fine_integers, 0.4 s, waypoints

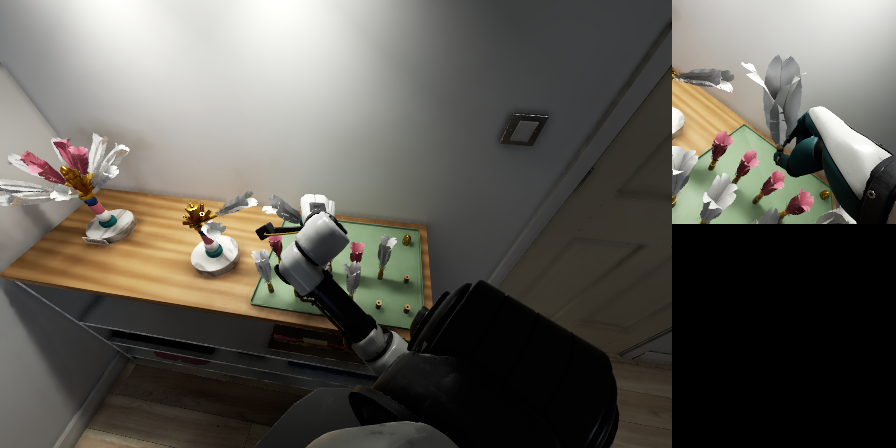R 435 -359 1054, 37 -15 -92, 67 -64 38, 0, tips 15 35 124, 17 56 125, 7 45 63, -10 42 56, -22 42 51. Base. Head -46 46. Camera 47 -62 1551, 49 -50 -72, -72 -70 0
43521,-35880,105357,25716,11456,4118,29,1498,3535,12385,1655,5638,12512,674,4491,6281,-968,4240,5597,-2192,4154,5059,0,0,0,-7983,7992

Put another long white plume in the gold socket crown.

52702,-28671,108105,22387,16990,2290,23,1798,4536,12085,1796,4642,12159,669,4506,6318,-1068,4340,5597,-2130,4078,5128,0,1,-1,-7960,7986
